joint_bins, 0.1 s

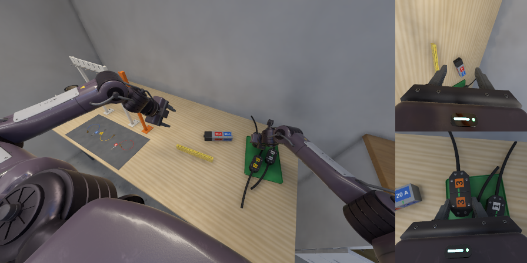R joints 69 12 -81 53 -45 -30 101, 711 -30 889, 54 11 -83, 21 -98 0, 50. L joints 107 99 -99 125 -61 -10 26, 476 386 1080, 61 -8 -79, 80 8 60, 68. Torso joints 782. Base. Head 29 47. Camera 126 41 1493, 60 33 -73, 49 -87 0

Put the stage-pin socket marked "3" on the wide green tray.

125 126 127 124 133 130 125 92 128 128 128 128 128 128 128 158 128 128 128 128 128 128
